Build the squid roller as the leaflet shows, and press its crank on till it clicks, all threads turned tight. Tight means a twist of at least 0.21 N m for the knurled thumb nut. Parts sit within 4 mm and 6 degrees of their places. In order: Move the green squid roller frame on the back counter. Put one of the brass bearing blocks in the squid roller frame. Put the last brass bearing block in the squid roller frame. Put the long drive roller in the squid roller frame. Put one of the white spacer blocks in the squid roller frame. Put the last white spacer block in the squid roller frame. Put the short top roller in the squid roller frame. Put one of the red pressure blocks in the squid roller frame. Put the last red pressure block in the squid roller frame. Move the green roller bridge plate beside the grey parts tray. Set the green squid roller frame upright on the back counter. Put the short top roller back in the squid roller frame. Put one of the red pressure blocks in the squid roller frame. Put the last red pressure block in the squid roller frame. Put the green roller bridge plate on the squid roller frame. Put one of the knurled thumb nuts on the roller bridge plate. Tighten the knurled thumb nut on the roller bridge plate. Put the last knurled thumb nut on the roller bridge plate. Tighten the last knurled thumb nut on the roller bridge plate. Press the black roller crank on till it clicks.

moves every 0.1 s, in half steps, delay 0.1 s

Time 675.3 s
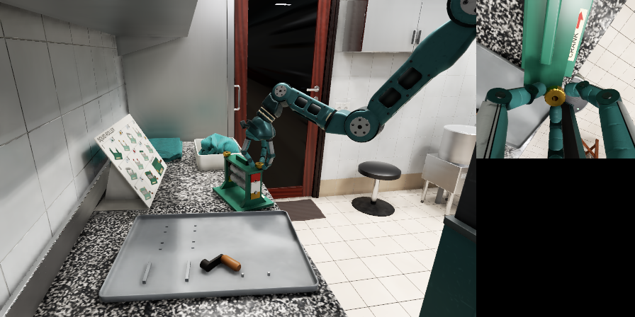C520 R518588483500600501599500514031t500475652i520512652m480512652e586544447

R498500500500392500500i502501500m498501500
R498500500500392500500t500498500m498501500
R500498500500400500500t500498501i502501501
R500498500498438500500
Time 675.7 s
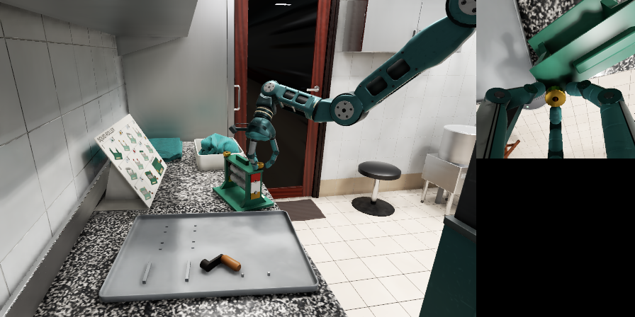C520 R518588483500600500549500587035t500474652i522513652m478513652e577534456

R500500500498478500500
R500500500500496500500
hold
Rt500503500i497498500m502499500
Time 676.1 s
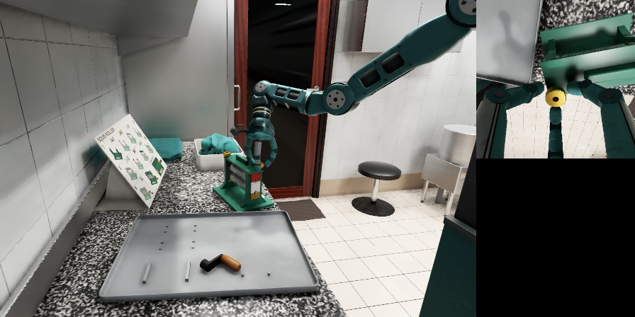C520 R518588483500600500523500597037t500472653i523514653m477513652e573529459

R500500502500502500500t500505500i495497500m504498500
R498500502500504500500t500505500
Rt500505500i496498500m504498500
R500500500500510500500t500504499i495497498m504498499
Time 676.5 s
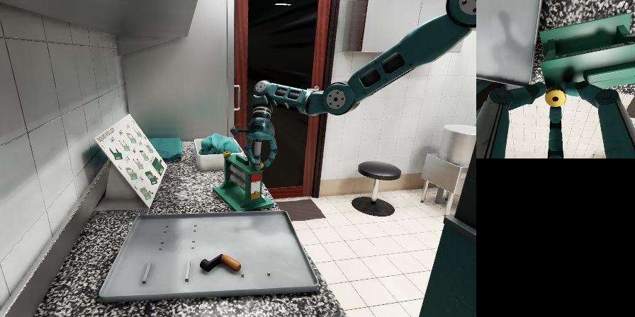C520 R518588483500600500524500597030t500477653i520511653m480512652e573529459

R500500500502548500500t500509496i489493494m511494495
R500500500502586500500t500510495i487493493m512493494
R502498500500604500500t500509496i490494495m510494495
R502498500500608502500m511494494
